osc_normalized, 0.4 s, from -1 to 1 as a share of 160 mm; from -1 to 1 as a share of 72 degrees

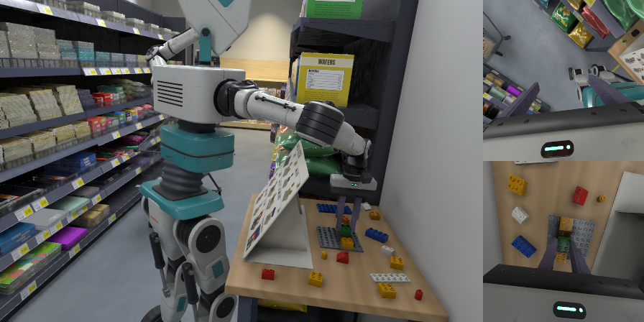R 280 -495 47, 0 0 -100, -67 74 0, 31. L 269 280 409, 0 0 -100, 0 -100 0, 128. Base. Camera -581 -958 520, 63 72 -29, 76 -65 5

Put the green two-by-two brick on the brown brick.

[0.000, 0.000, -0.037, 0.000, 0.000, 0.000, 1.00, 0.000, 0.000, 0.000, 0.000, 0.000, 0.000, -1.00, 0.000, 0.000, 0.000]
